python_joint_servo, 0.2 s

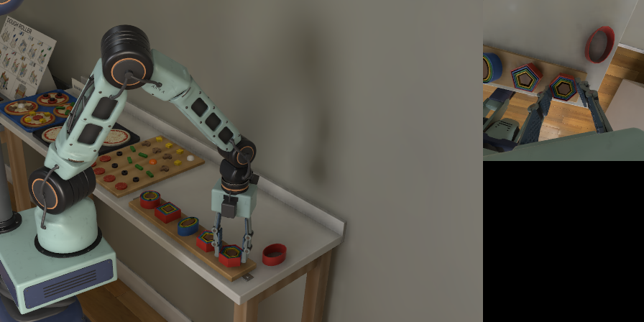R joints 64 25 45 125 -28 40 -39, 376 -158 48, 0 1 -100, 63 -78 0, 54. Torso joints 366. Base. Camera -331 -1152 968, 52 71 -48, 82 -57 5
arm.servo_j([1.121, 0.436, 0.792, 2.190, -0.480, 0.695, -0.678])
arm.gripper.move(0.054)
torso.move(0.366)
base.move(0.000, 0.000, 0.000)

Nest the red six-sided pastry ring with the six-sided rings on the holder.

arm.servo_j([1.118, 0.438, 0.788, 2.192, -0.485, 0.689, -0.674])
arm.gripper.move(0.069)
